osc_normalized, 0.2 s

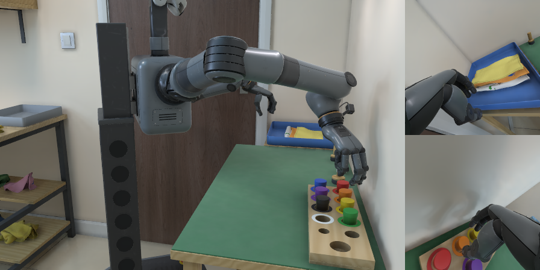R 456 -514 860, 5 -1 -100, 1 -100 1, 46, tips 16 16 124, 26 78 125, 6 78 125, -13 40 67. L 570 244 876, 17 0 -99, -99 4 -17, 37, tips 17 -20 124, 26 -73 125, 6 -73 125, -15 -73 121. Base. Camera -157 -1297 1220, 26 93 -26, 96 -27 -1

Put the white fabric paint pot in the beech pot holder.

[0.148, 0.228, -0.006, -0.011, -0.040, -0.037, 0.05, 0.000, 0.000, 0.000, 0.000, 0.000, 0.000, 0.000, 0.000, 0.000, 0.000, 0.000, 0.000, 0.000, 0.000, 0.000, 0.000, 0.000, 0.000, 0.23, 0.000, 0.000, 0.000, 0.000, 0.000, 0.000, 0.000, 0.000, 0.000, 0.000, 0.000, 0.000, 0.000, 0.000, 0.000]
